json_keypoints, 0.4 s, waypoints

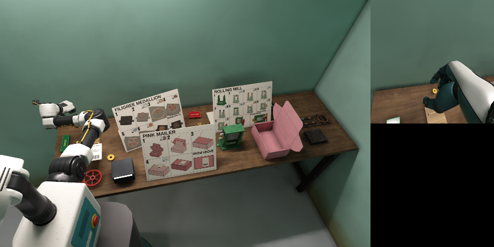R 311 -735 193, 13 -16 -98, -36 -93 11, 21, tips 15 21 124, 15 72 125, 6 43 74, -10 40 66, -21 39 59. Base. Camera -398 220 1319, 0 -63 -77, -100 -4 3
{"arm": {"points": [294.9, -715.5, 310.2, 318.0, -716.1, 190.6, 303.2, -754.3, 195.0], "thumb": [14.7, 21.2, 124.5], "index": [15.1, 71.6, 125.4], "middle": [6.2, 43.3, 73.9], "ring": [-9.9, 40.1, 65.8], "little": [-21.5, 39.4, 59.4]}, "base": [0.0, 0.0, 0.000]}

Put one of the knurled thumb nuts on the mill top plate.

{"arm": {"points": [165.1, -749.4, 187.8, 213.8, -770.1, 78.2, 185.5, -799.8, 78.9], "thumb": [14.6, 21.5, 124.3], "index": [14.9, 71.8, 125.4], "middle": [6.1, 43.3, 74.0], "little": [-21.2, 39.4, 59.5]}, "base": [0.1, 0.0, 0.000]}
